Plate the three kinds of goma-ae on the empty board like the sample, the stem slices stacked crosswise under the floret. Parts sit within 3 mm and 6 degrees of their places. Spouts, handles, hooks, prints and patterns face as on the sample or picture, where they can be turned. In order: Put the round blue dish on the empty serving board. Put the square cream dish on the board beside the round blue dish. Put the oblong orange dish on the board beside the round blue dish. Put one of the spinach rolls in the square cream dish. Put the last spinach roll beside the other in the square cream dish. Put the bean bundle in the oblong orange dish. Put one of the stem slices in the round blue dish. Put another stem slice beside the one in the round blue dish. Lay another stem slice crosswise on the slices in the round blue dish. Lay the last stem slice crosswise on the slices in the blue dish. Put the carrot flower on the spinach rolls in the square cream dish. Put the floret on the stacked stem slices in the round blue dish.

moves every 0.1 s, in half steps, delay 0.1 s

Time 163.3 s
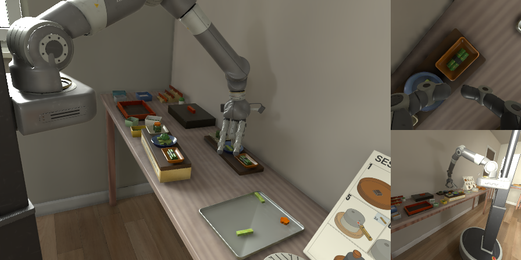C524 R553621504515599491461498408015t500480658i530625657m500518660r470622659e468489499

R508500468500464503500e530480453
R509500469500464503500
R507500469498466504500
R507500469498466504500
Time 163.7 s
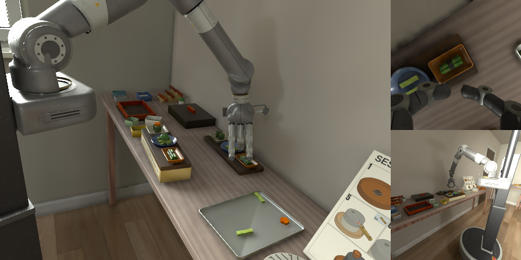C524 R555621497515599495488497401015t500480658i530625657m500518660r470622659e473485490

R507500469500464503500
R507500469500464503500
R507500469500464503500
R508502471500464503500
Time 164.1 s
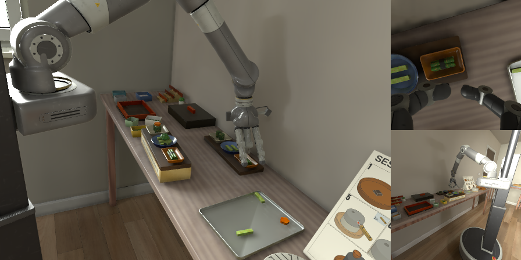C524 R557621490513599498516496401015t500480658i530625657m500518660r470622659e478483481

R507502469497466503500
R507502469497466503500
R508504471499464501500
R508504471499464501500
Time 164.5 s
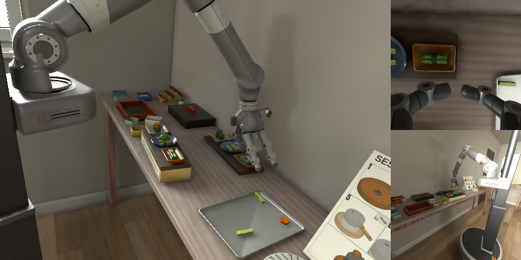C524 R558621484512599500542495409015t500480658i530625657m500518660r470622659e482482473

R507502469499466501500
R507502469499464501500
R507504469497464503500
R508504471497466503500
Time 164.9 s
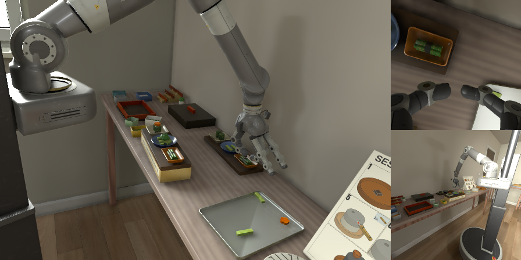C524 R560622477510599502565494425015t500480658i530625657m500518660r470622659e485481465

R508504471497464500500
R505504470497464500500
R507504469497464500500
R508506471499464501500
